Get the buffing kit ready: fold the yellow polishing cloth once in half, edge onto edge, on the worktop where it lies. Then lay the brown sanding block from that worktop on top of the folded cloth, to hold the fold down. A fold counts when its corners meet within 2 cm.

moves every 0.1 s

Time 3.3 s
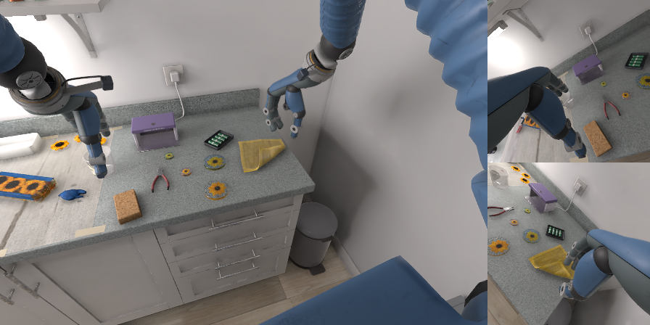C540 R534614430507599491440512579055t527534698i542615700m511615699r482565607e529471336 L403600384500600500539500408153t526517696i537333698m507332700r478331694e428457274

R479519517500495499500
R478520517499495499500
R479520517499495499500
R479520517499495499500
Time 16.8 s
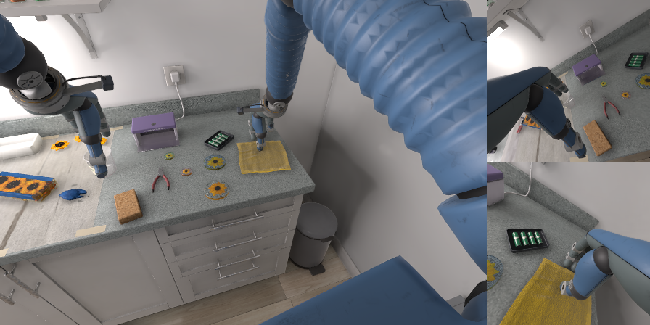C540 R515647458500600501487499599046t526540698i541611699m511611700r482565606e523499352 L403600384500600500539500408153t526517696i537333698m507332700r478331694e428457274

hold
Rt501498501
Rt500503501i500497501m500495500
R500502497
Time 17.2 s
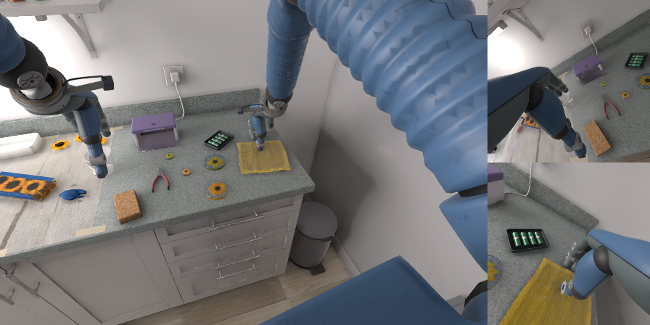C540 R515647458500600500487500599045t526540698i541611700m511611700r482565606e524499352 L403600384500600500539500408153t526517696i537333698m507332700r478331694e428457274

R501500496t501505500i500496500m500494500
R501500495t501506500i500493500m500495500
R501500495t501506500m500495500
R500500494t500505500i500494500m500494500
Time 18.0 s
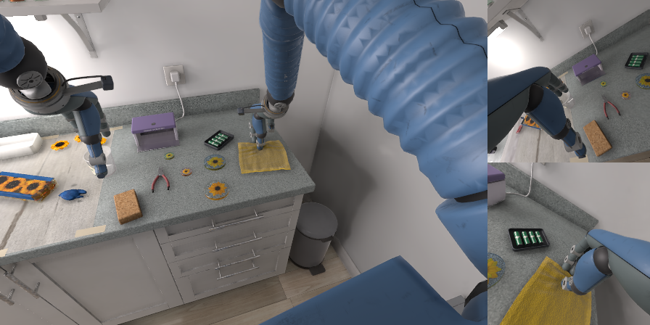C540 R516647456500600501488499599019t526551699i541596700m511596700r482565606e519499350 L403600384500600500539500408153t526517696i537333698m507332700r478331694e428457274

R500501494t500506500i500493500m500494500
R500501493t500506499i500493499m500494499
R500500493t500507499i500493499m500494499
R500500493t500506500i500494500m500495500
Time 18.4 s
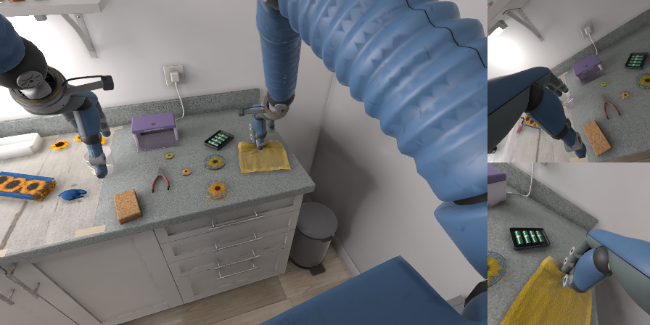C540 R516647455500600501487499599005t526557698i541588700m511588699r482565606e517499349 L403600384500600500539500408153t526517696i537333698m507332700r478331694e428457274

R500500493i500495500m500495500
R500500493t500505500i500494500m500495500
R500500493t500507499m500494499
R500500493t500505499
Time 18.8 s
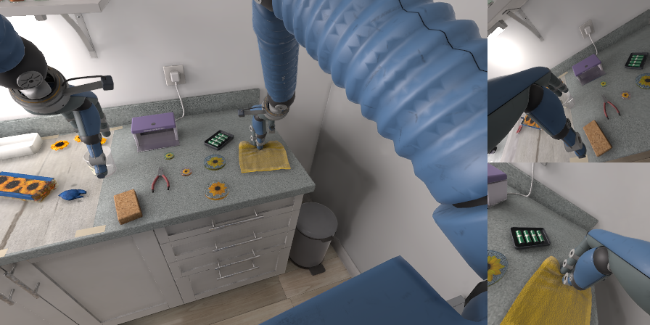C540 R516647454500600502488498599000t526560699i542583701m511585701r482565606e514500347 L403600384500600500539500408153t526517696i537333698m507332700r478331694e428457274

R501500493t501515495i498492497m499493496r500500498
Rt503528490i496486494m499487493r500500495
Rt504538485i495481492m498482490
R500500496m498483491r500500495
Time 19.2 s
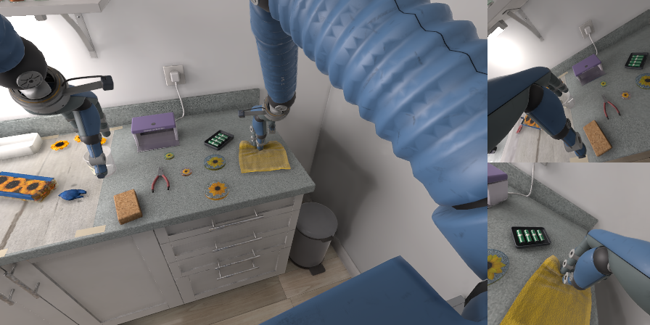C540 R516647453500600502488498599000t526562699i542583700m512584700r482565602e513500347 L403600384500600500539500408153t526517696i537333698m507332700r478331694e428457274

Rr500500495
hold
Rr500501496
R500499496r500501496
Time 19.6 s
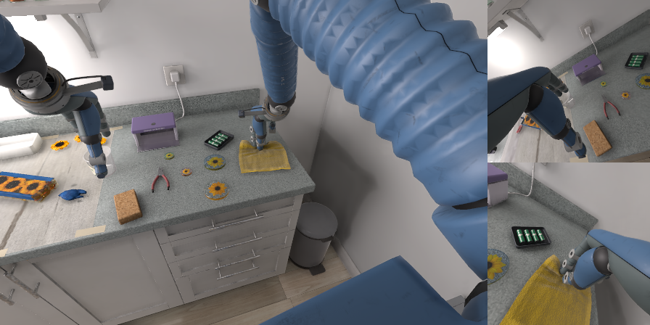C540 R516647453500600502488498599000t526562699i543582700m511583700r482565597e513500347 L403600384500600500539500408153t526517696i537333698m507332700r478331694e428457274

R500495492r500501496
R501490487r500501496
R501482479501500500500r500502497
R502477471e487485484
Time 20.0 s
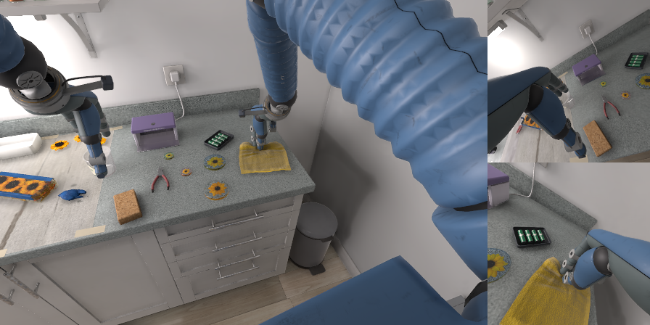C541 R516644450499600502488498599000t526562699i543582700m511583700r482567592e511498344 L403600384500600500539500408153t526517696i537333698m507332700r478331694e428457273

R503480463501500500500r499502498e481486479
R504486458501500500500e481490480
R505498454503500500500e474501480
R505505455506500501500e467512479
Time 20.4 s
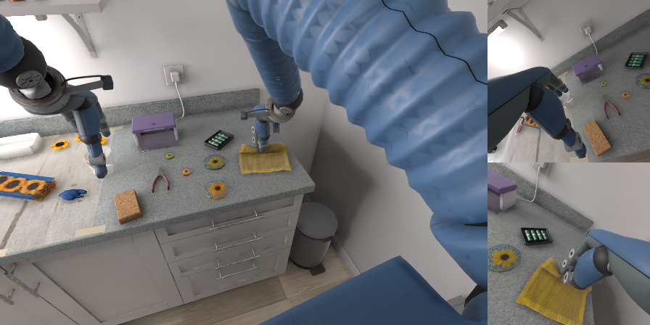C540 R517639441499600505488495599000t526562699i543582700m511583700r481569590e501494335 L403600384500600500539500408153t526517696i537333698m507332700r478331694e428457274

R505508461507500501500e471518484
R504508470507500500500e480516490
R503505481
hold
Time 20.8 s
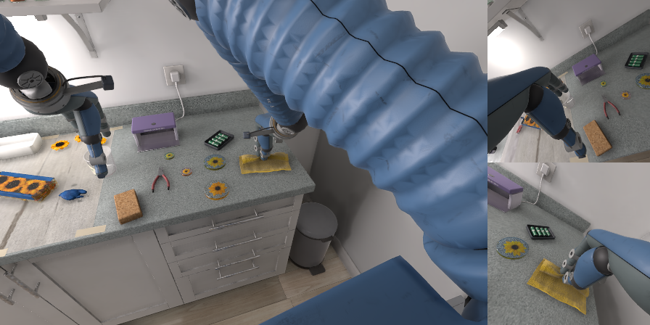C540 R519641431498599514488486598000t526562699i543582700m511583700r481569590e491499329 L403600384500600500539500408153t526517696i537333698m507332700r478331694e428457274

hold
hold
hold
hold
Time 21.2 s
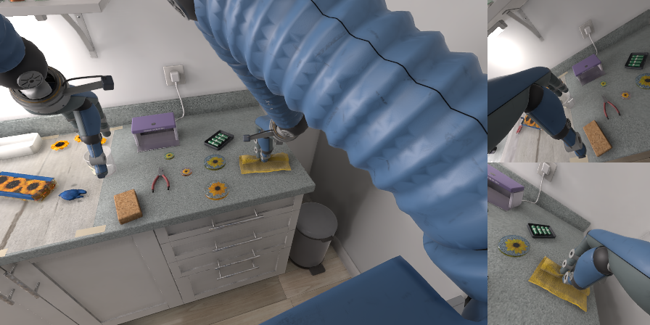C540 R519642429498599514488486598000t526562699i543582700m511583700r481569590e491499329 L403600384500600500539500408153t526517696i537333698m507332700r478331694e428457274

hold
hold
R498499499
hold
hold
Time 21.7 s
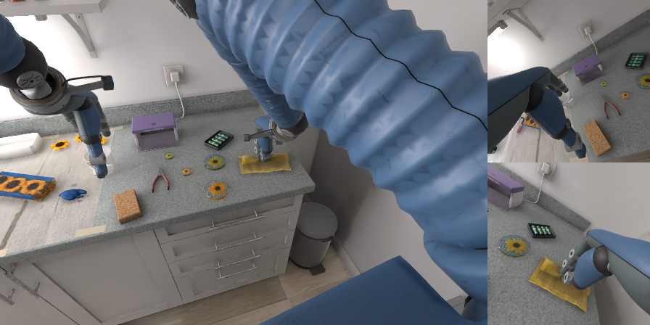C540 R519642429498599514488486598000t526562699i543582700m510583700r481569590e492499329 L403600384500600500539500408153t526517696i537333698m507332700r478331694e428457274

R499498499
hold
hold
R501499495t503531488i495486494m499487493r500500501e506499506
R501499491499500500500t502511494i498501498m500502496r501498507e509495506
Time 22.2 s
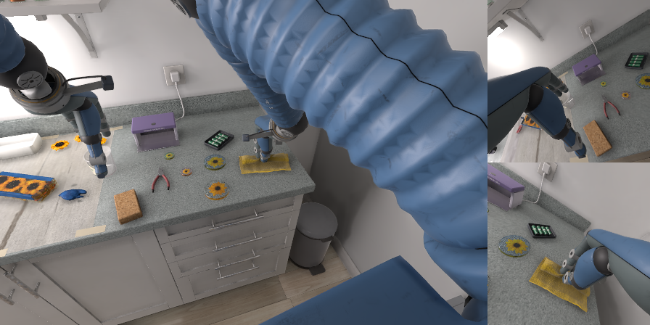C540 R519642429499599514488486598000t526562698i543583700m510584700r481569590e492498329 L403600384500600500539500408153t526517696i537333698m507332700r478331694e428457274

R502500487498500500500t500488499i500517501m501518500r501496511e513491507
R501500484497500500500t500478500i500517499m501523500r500498509e513489506
R502499481497500500500t500474501i499523499m500523501r500499509e510490504
R502498479497500500500t500487501i499514499m500510500r500499507e506492501
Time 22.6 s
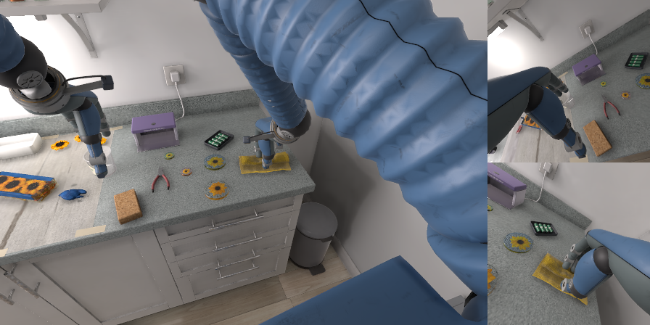C540 R519642425499599512488488599033t526544698i542601700m511606699r481566601e494495329 L403600384500600500539500408153t526517696i537333698m507332700r478331694e428457274

R502499476497500500500t500497500i499507500m500502500e503494499
R502499476e506492500
R502499475498500500500i500499500e511488502
R502498476498500500500e511488502
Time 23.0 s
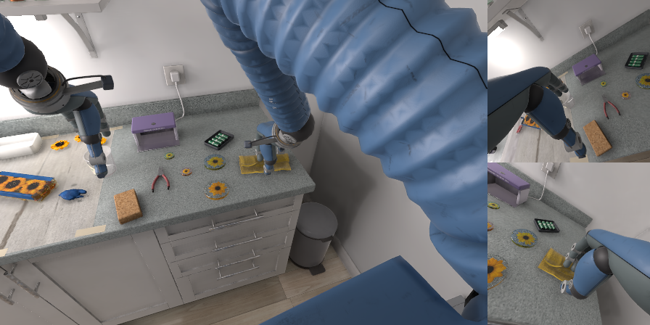C540 R520642417499600510488490599041t526541698i541608699m511608699r482564607e494492327 L403600384500600500539500408153t526517696i537333698m507332700r478331694e428457274

R503493476
R502484479
R500470486
R497458496501500500500e513467486
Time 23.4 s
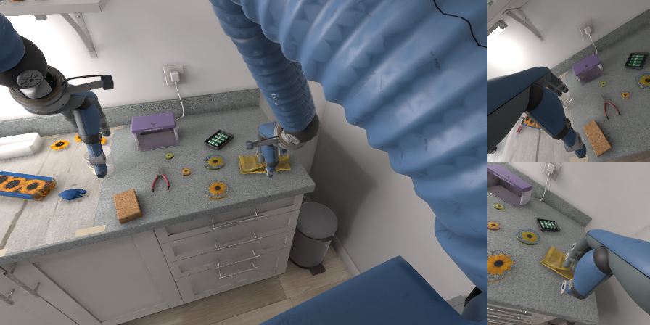C540 R521637411499600509488491599041t526541698i541608699m511608699r482564607e495487324 L403600384500600500539500408153t526517696i537333698m507332700r478331694e427457274

R492455516502500500500e518469491
R486459533503500500500e521476500
R482468545e521487509
R481474548503500501500e519494514
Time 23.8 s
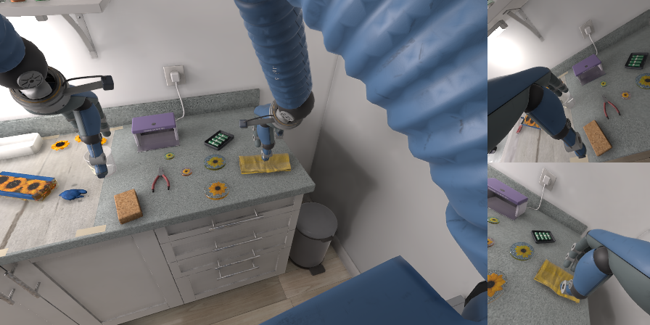C540 R517626422499599511488489599041t526541698i541608699m511608699r482564607e500478321 L403600384500600500539500408153t526517696i537333698m507332700r478331694e428457275

R485480539e514500513
R490485528e508504511
R494490515e503506508
Re499507506
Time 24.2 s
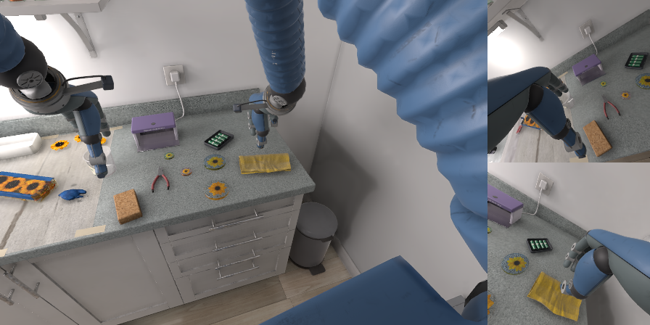C540 R513622430498599512488488599041t526541698i541608699m511608699r482564607e504476323 L403600384500600500539500408153t526517696i537333698m507332700r478331694e428457274

hold
hold
R500498499
R500498499501500500500
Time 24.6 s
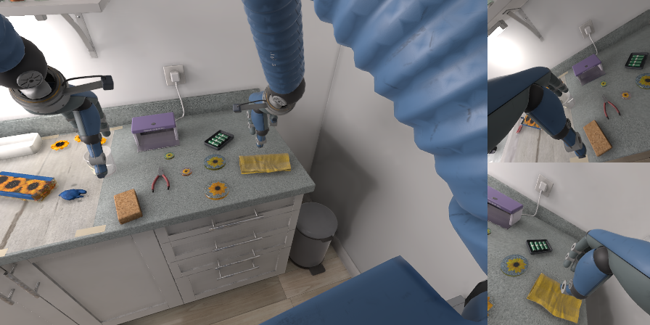C540 R513622431498599513488487598041t526541698i541608699m511608699r482564607e503477323 L403600384500600500539500408153t526517696i537333698m507332700r478331694e428457274

hold
hold
R496498496500497500500t500495500i500505500m500505500 L495498494
R490499493500494500500t500487500i500514500m500514500 L488498489
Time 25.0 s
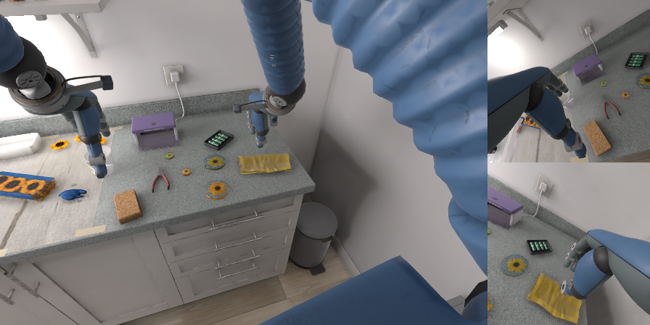C540 R513622431498599514488486598042t526541698i541609699m511609699r482564607e503477323 L403600384500600500539500408153t527517696i537333698m507332700r478331694e428457274

R479499487500489499500t500479500i500521500m500521500e506499504 L475499480
R469498482500484499500t500481500i500519500m500519500e506497503 L463499471
R461498477500480499500m500511500e508495503 L453499463
R457498474499477499500e512493505 L446499457
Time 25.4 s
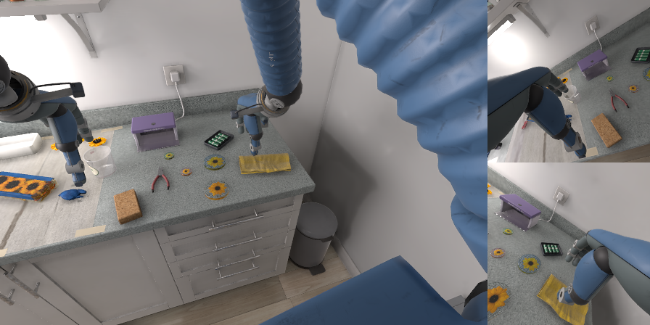C540 R503622426497599514470486594088t526518698i541632699m511632699r482564607e503475322 L391600375500600500539500408153t527517696i537333698m507332700r478331694e424455271

R456499473499476499500e523489510 L443499455
R455499473498475499500e529488514 L443500454
R455498473499475499500e529490515 L445500457
R454498473499475500500e526493515 L450500460
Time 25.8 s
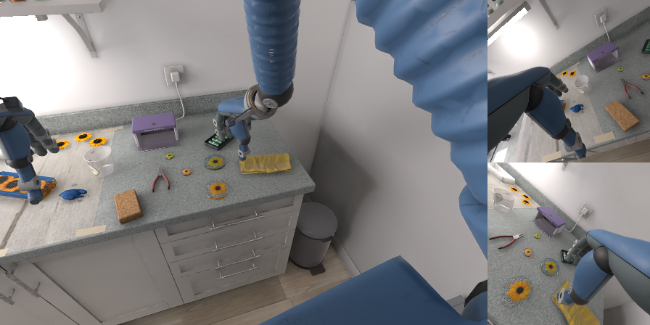C540 R490622418497599512446488583089t526517698i541632699m511632699r482564607e508471323 L373600362500600501539501408153t526517696i537333698m507332700r478331694e414451264

R454498473499475500500 L460500468
R454498473498475500500 L472499476
R454498474498475500500 L485499486
R456498474498475500500e520503518
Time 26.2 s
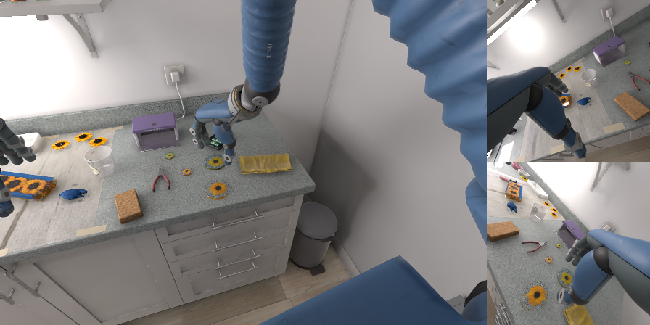C540 R475622410496599509425490566089t526517698i541632699m511632699r482564607e514469324 L364600355501600501539500408153t526517696i537333698m507332700r478331694e405450259

R456498475499475500500e517505518
R456498474499475500500
R455498474499476500500
R455498473498476500500
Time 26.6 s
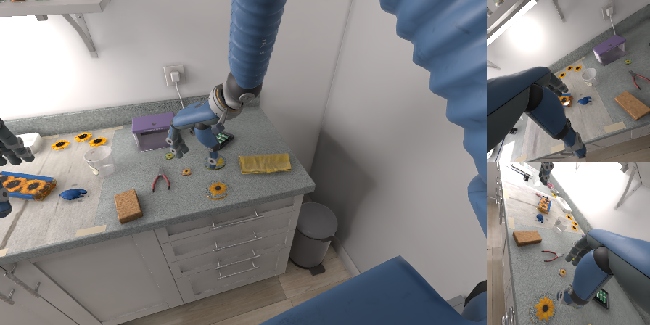C540 R461622401495600507410493543089t526517698i541632699m511632699r482564607e516469327 L364600355500600500539500408153t526517696i537333698m507332700r478331694e405450259

R455499473499476500500
R456499474499475500500e493518513
R455499474499475500500e493520514
R456499474499475500500
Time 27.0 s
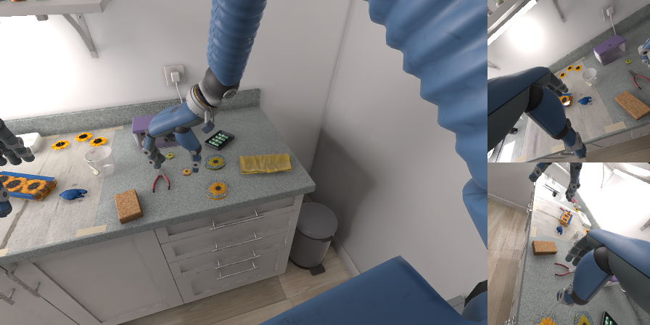C540 R446622393495600504402494517089t526517698i541632699m511632699r482564607e515473329 L364600355500600500539500408153t526517696i537333698m507332700r478331694e405450259

R456501474499476500500e488525514 L502499499
R457503474499476500500e485528514
R457504474499476500500e487531517
R457506475499476500500e484534516
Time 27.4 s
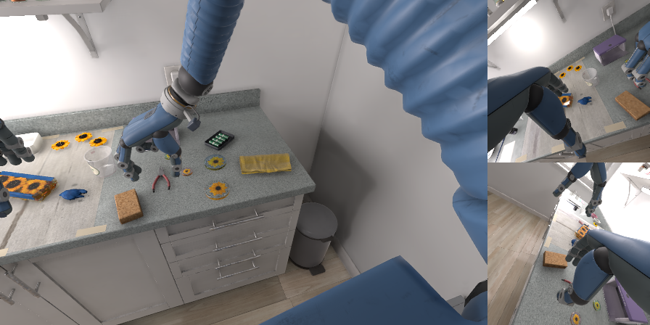C540 R432624385496600502401496490089t526517698i541632699m511632699r482564607e511478331 L364600355500600500539500408153t526517696i537333698m507332700r478331694e406450259

R458508476499476500500e485538518
R459510476499476500500e486543520
R461513477499477500500e486546520
R464515478499479500500e485548519
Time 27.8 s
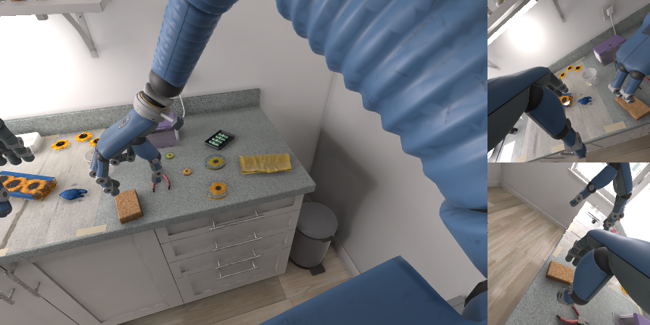C540 R419627378498600499407498464089t526517698i541632699m511632699r482564607e506489335 L364600355500600500539500408153t526517696i537333698m507332700r478331694e406450259

R472513482499483501500e488543517
R480510487500488501500e491536514
R490505493500493502500
hold
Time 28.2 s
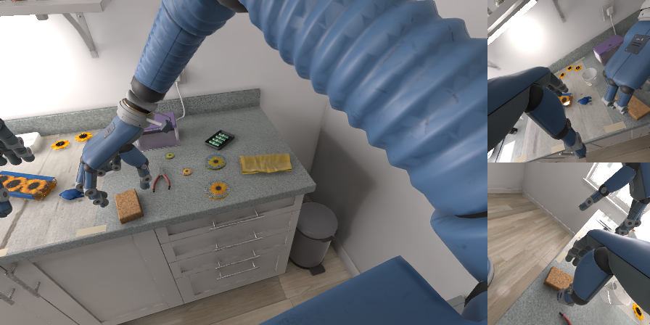C540 R413631374499600499412498452089t526517698i541632699m511632699r482564607e503498338 L364600355500600500539500408153t527517696i537333698m507332700r478331694e406450259

hold
R501498499
hold
hold
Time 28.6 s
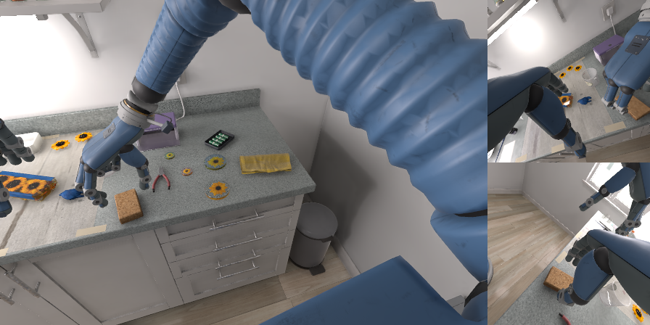C540 R412631374497600499413497451089t526517698i541632699m511632699r482564607e503498339 L364600355500600500539500408153t526517696i537333698m507332700r478331694e406450259

hold
hold
R503498500 L504497499
R503498501
hold
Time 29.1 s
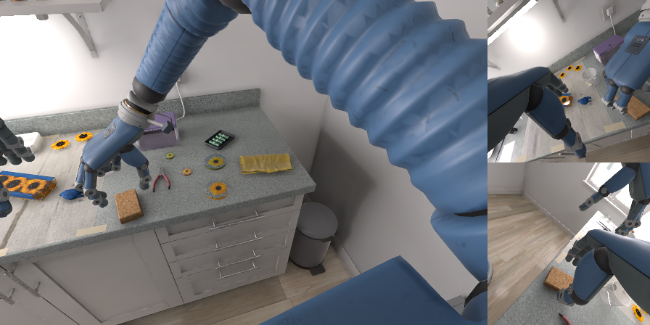C540 R412631374497600499413497451089t526517698i541632699m511632699r482564607e504498339 L364600355500600500539500408153t526517696i537333698m507332700r478331694e406450259

hold
hold
R500503499
R499508500500501500500
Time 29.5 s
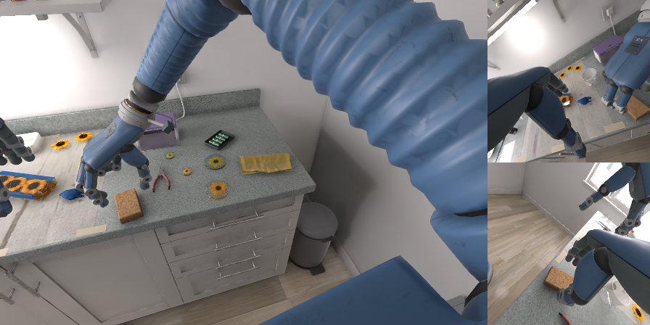C540 R412631374497600498413497451089t526517698i541632699m511632699r482564607e504499340 L365600355500600500539500408153t526517696i537333698m507332700r478331694e406450258

R498517500
R498524501
R499528500500501500500
R500527500
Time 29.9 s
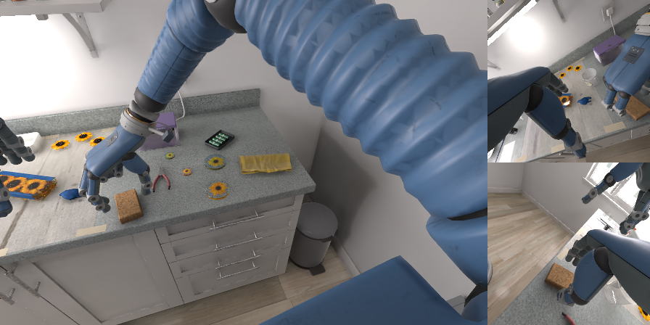C540 R411639374498600498412497452089t526517698i541632699m511632699r482564607e502504341 L365600355500600500539500408153t526517696i537333698m507332700r478331694e406450259

R501522499
R501517499 L502498498
hold
R501504499
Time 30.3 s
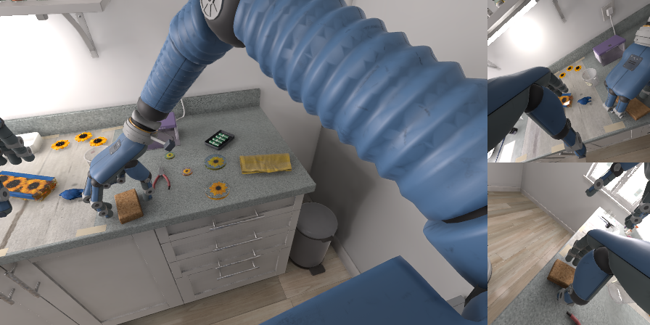C540 R411645374498600498412497452089t526517698i541632699m511632699r482564607e502509343 L365600354500600500539500408153t526517696i537333698m507332700r478331694e406450258

hold
hold
R502499499
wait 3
Rt500510500i500491500m500492500
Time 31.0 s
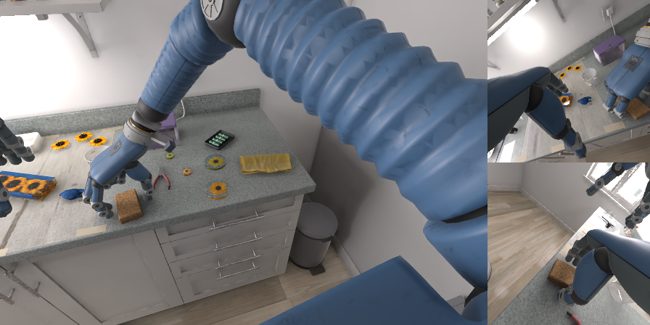C540 R411645374497600498412497452089t526517698i541632699m511632699r482564607e502509343 L365600354500600500539500408153t526517696i537333698m507332700r478331694e406450258

Rt500514500i500488500m500488500
Rt500513500i500488500m500488500
Rt500510500i500488500m500488500
Rt500508500i500496500m500495500
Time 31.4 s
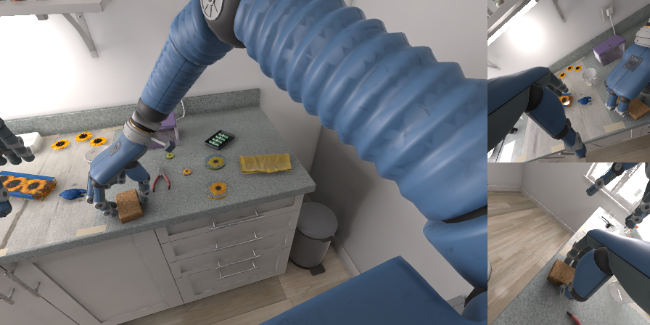C540 R411645374497600498412497452060t526531698i542617700m511617700r482564607e502509343 L365600354500600500539500408153t526517696i537333698m507332700r478331694e406450258

Rt500497500i500501500m500501500
Rt501505499i500499500m500499499r500500498
Rt501511498i499494499m499494498r500500495
Rt502518497i499491499m499491498
Rt501516497r500500495
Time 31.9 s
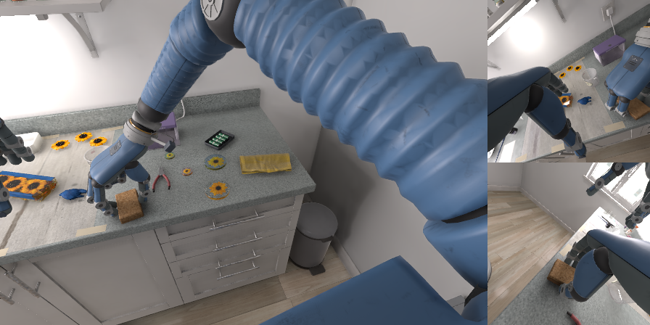C540 R411645374497600498412497452059t527532698i541617700m511617699r482564602e502509343 L365600354500600500539500408153t526517696i537333698m507332700r478331694e406450258

Rt501518497i500489498m500490498r500500495
Rt501518497
Rr500501496
Rr500501496
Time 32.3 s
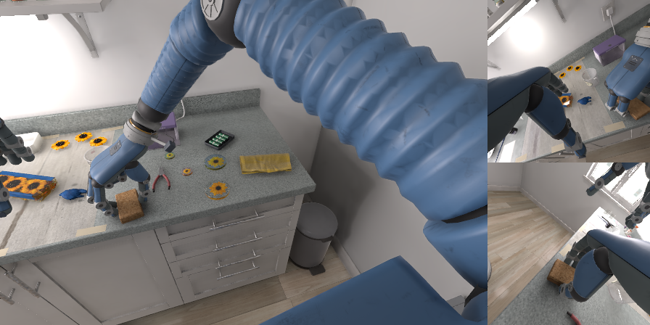C540 R411645374497600498412497452058t527532698i542616699m511616699r482565596e502509343 L365600354500600500539500408153t526517696i537333698m507332700r478331694e406450258

hold
Rr500501496
hold
Rr500502497
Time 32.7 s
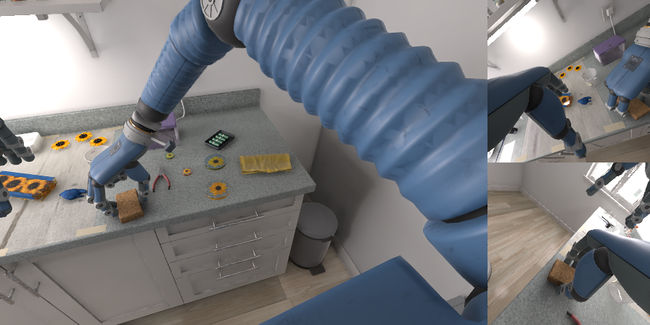C540 R411645374497600498412497452058t527532698i542616699m511616699r482566592e502509343 L365600354500600500539500408153t526517696i537333698m507332700r478331694e406450258

R502496499
R502492499r500502498
R502484500e496500497
R503475500e498493495
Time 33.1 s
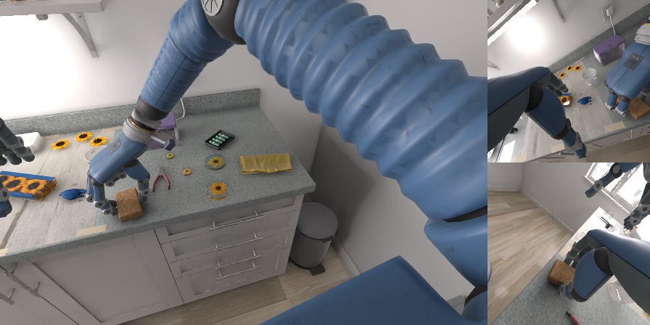C540 R411644374497600498412497452058t527532698i542616699m511616699r482568590e502508343 L365600354500600500539500408153t526517696i537333698m507332700r478331694e406450258

R507468502e501487495
R513466505e506485498
R518470507e508488501
R518479507e507495503
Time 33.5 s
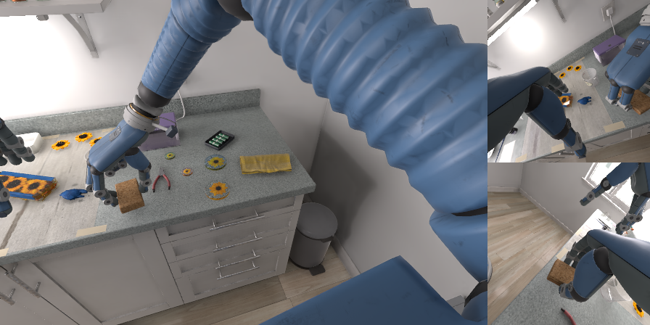C540 R414634376497600499412497452058t527532698i542616699m511616699r482569590e505501341 L365600354500600500539500408153t526517696i537333698m507332700r478331694e406450259

R513487505
hold
R504496500
hold
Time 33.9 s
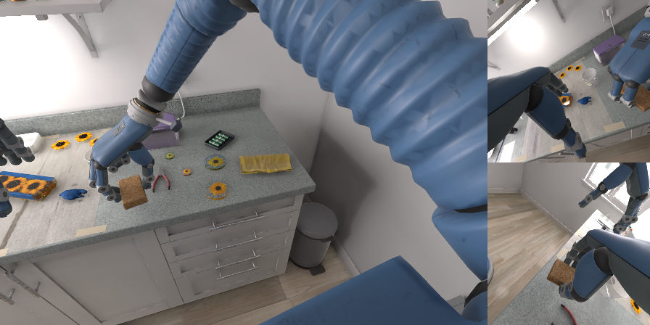C540 R416632377497600498412497452058t527532698i542616699m511616699r482569590e506498341 L364600354500600500539500408153t526517696i537333698m507332700r478331694e406450258

hold
R502498499
hold
R504498501500502500500
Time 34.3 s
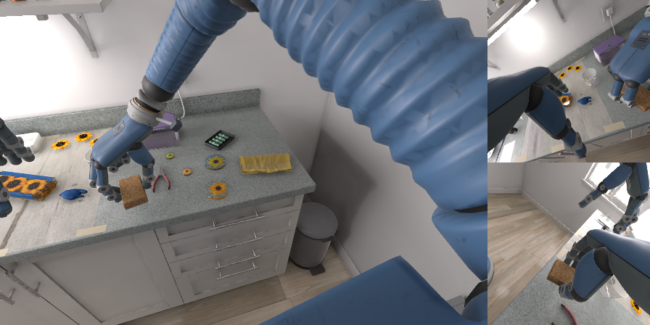C540 R417632377497600498412497452058t527532698i542616699m511616699r482569590e506498341 L365600354500600500539500408153t526517696i537333698m507332700r478331694e406450258

R510499503500504500500
R518499507500509500500
R528498512500514501500
R536498515500518501500
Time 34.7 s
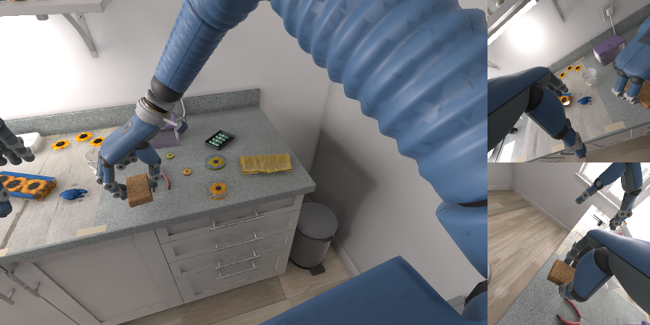C540 R422632380497600499408497462058t527532698i542616699m511616699r482569590e510495342 L365600354500600500539500408153t526517696i537333698m507332700r478331694e406450258

R543498518500522501500e532484511
R546498519500523500500e533484510
R547499520500524500500e535485510
R548499521500524500500e537488511
